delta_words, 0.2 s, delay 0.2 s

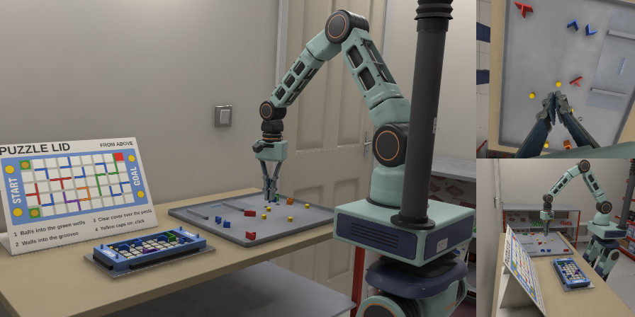R 117 372 1478, 0 100 1, -92 0 38, 3. Base. Camera 459, 1 17 99, 100 -3 0

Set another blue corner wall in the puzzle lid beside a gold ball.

R left 80 up 4 near 87 cw 26 close 3 B500500500
